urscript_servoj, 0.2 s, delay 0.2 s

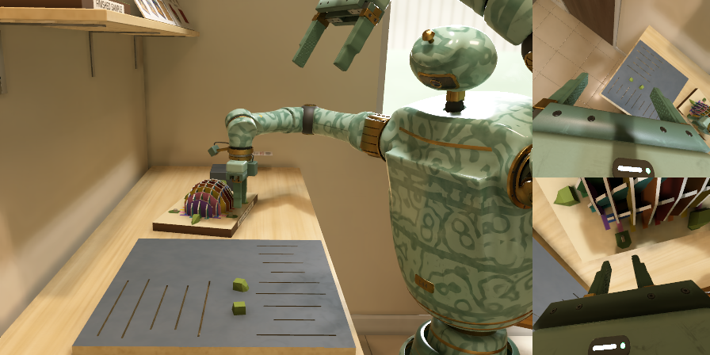R joints 113 89 -96 115 -126 112 29, 420 -451 76, 0 -1 -100, -62 -78 1, 37. L joints 154 22 -86 80 151 -129 106, 522 107 473, 53 0 -85, 0 -100 0, 110. Torso joints 197. Base. Camera 916 751 490, -42 -87 -26, -90 43 2
servoj([1.9726, 1.5476, -1.6774, 2.0148, -2.1986, 1.9527, 0.5016]) # right
rq_move(168) # right
servoj([2.6915, 0.3867, -1.5022, 1.3894, 2.6277, -2.2596, 1.8540]) # left
rq_move(0) # left
set_torso([0.197])
set_base([0.000, 0.000, 0.0000])

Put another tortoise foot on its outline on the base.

servoj([2.0430, 1.2908, -1.7913, 2.0396, -2.1140, 1.8471, 0.8512]) # right
servoj([2.6884, 0.3880, -1.5016, 1.3925, 2.6250, -2.2572, 1.8540]) # left
set_torso([0.198])
set_base([0.000, 0.000, 0.0002])
